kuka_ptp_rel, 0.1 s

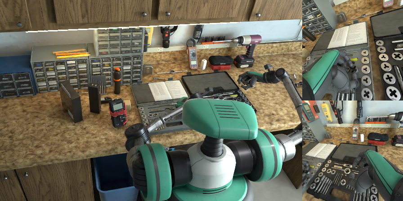R joints 70 78 -50 75 122 -65 3, 553 -419 143, -1 67 -74, 100 1 0, 5, tips 17 32 107, 18 62 108, 6 43 74, -10 40 66, -21 39 59. L joints 71 -1 -69 85 22 -97 98, 535 -133 18, 9 -26 -96, -91 -42 3, 10, tips 18 -29 107, 18 -63 108, 6 -44 66, -10 -42 59, -21 -41 54. Torso joints 235. Base. Camera -490 407 1070, 72 -23 -66, -24 -97 8

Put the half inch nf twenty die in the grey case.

R: GRIP(5.5)
L: GRIP(0.0)
L: SET_middle({middle_x 0.0, middle_y 0.0, middle_z -1.1})
L: SET_little({little_x -0.3, little_y 0.0, little_z -1.0})
